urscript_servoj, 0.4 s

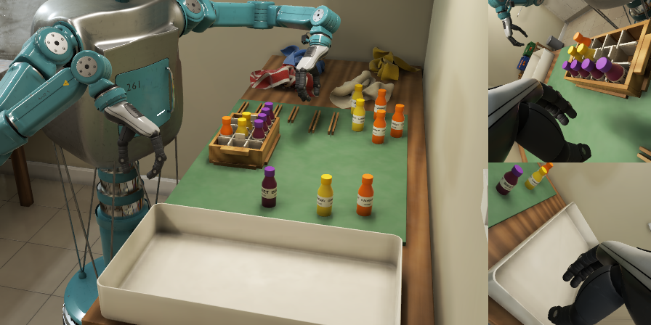R joints 43 60 -13 132 55 -95 17, 463 -327 1001, 9 -24 -97, 94 35 0, 42, tips 15 18 124, 21 75 126, 4 75 126. L joints 50 78 -35 100 116 -77 -82, 448 373 952, 24 -2 -97, 5 100 -1, 42, tips 15 -18 125, 22 -75 126, 4 -76 126. Torso joints 260. Base. Camera 1270 -1045 1560, -53 71 -46, 80 60 0
servoj([0.7420, 1.0454, -0.2319, 2.3022, 0.9630, -1.6646, 0.2955]) # right
rq_move(144) # right
set_thumb([0.015, 0.018, 0.124]) # right
set_index([0.021, 0.075, 0.126]) # right
set_middle([0.004, 0.075, 0.126]) # right
servoj([0.8660, 1.3597, -0.6063, 1.7429, 2.0217, -1.3413, -1.4392]) # left
rq_move(142) # left
set_thumb([0.015, -0.018, 0.125]) # left
set_index([0.022, -0.075, 0.126]) # left
set_middle([0.004, -0.076, 0.126]) # left
set_torso([0.260])
set_base([0.000, 0.000, 0.0000])

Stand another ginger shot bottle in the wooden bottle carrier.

servoj([0.7397, 1.0446, -0.2341, 2.3005, 0.9599, -1.6624, 0.2947]) # right
rq_move(143) # right
set_middle([0.004, 0.076, 0.126]) # right
servoj([0.9932, 1.2733, -0.6343, 1.3813, 1.9189, -1.3774, -1.4455]) # left
set_torso([0.261])
set_base([0.000, 0.000, 0.0001])
